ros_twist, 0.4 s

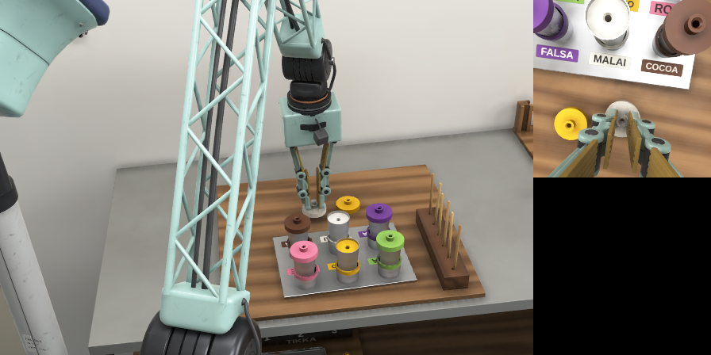R 678 -9 71, 0 0 -100, -38 93 0, 16. Base. Camera -603 -329 1047, 78 26 -57, 27 -96 -7

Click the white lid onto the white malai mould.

twist: {linear: {x: -0.112, y: -0.086, z: 0.171}, angular: {x: 0.00, y: 0.00, z: 0.00}}
gripper: {position: 0.013}
cmd_vel: {linear: {x: 0.000, y: 0.000}, angular: {z: 0.000}}
